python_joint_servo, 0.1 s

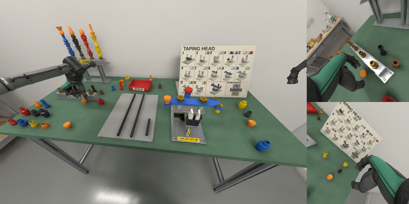R joints 145 81 -117 91 97 -72 -1, 528 -457 216, -1 0 -100, 99 17 -2, 40, tips 15 19 124, 23 74 126, 7 75 125, -10 41 66, -21 39 60. L joints 107 61 -102 79 57 -87 95, 586 491 54, -2 1 -100, -27 -96 0, 46, tips 15 -16 124, 23 -77 126, 6 -77 126, -10 -40 66, -21 -39 60. Torso joints 206. Base. Head 7 31. Camera 165 11 408, 75 10 -65, 12 -99 -2
right.servo_j([2.537, 1.420, -2.040, 1.580, 1.694, -1.257, -0.015])
right.gripper.move(0.040)
right.move_thumb(0.015, 0.019, 0.124)
right.move_index(0.023, 0.074, 0.126)
right.move_middle(0.007, 0.075, 0.125)
right.move_ring(-0.010, 0.041, 0.066)
right.move_little(-0.021, 0.039, 0.060)
left.servo_j([1.860, 1.066, -1.787, 1.380, 1.002, -1.524, 1.650])
left.gripper.move(0.046)
left.move_thumb(0.015, -0.016, 0.124)
left.move_index(0.023, -0.077, 0.126)
left.move_middle(0.006, -0.077, 0.126)
left.move_ring(-0.010, -0.040, 0.066)
left.move_little(-0.021, -0.039, 0.060)
torso.move(0.206)
base.move(0.000, 0.000, 0.000)
head.move(0.121, 0.540)

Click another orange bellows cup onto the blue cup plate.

right.servo_j([2.536, 1.419, -2.040, 1.580, 1.695, -1.256, -0.016])
left.servo_j([1.850, 1.052, -1.788, 1.357, 0.997, -1.516, 1.658])
left.move_thumb(0.015, -0.016, 0.125)
